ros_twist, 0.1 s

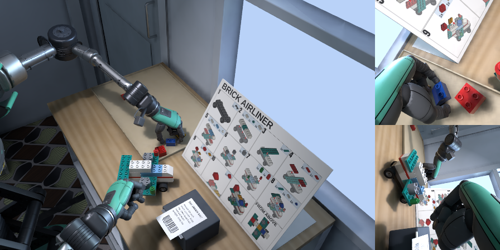R 533 -111 962, 64 31 -71, -8 94 34, 0, tips 21 44 80, 17 48 124, 6 44 75, -10 40 66, -22 39 60. L 613 205 849, -1 -1 -100, -100 6 1, 27, tips 15 -18 125, 15 -75 125, 6 -43 75, -10 -40 66, -21 -39 60. Base. Camera 622 -628 1717, 4 72 -69, 100 -6 0

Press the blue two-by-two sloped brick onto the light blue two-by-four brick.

right_twist: {linear: {x: 0.000, y: 0.000, z: 0.000}, angular: {x: 0.00, y: 0.00, z: 0.00}}
right_gripper: {position: 0.000}
right_thumb: {thumb_x: 0.000, thumb_y: 0.000, thumb_z: 0.000}
right_index: {index_x: 0.000, index_y: 0.000, index_z: 0.000}
right_middle: {middle_x: 0.000, middle_y: 0.000, middle_z: 0.000}
right_ring: {ring_x: 0.000, ring_y: 0.000, ring_z: 0.000}
right_little: {little_x: 0.000, little_y: 0.000, little_z: 0.000}
left_twist: {linear: {x: 0.000, y: 0.000, z: 0.000}, angular: {x: 0.00, y: 0.00, z: 0.00}}
left_gripper: {position: 0.026}
left_thumb: {thumb_x: -0.001, thumb_y: -0.025, thumb_z: -0.002}
left_index: {index_x: 0.001, index_y: 0.025, index_z: 0.000}
left_middle: {middle_x: 0.000, middle_y: 0.000, middle_z: 0.000}
left_ring: {ring_x: 0.000, ring_y: 0.000, ring_z: 0.000}
left_little: {little_x: 0.000, little_y: 0.000, little_z: 0.000}
cmd_vel: {linear: {x: 0.000, y: 0.000}, angular: {z: 0.00}}
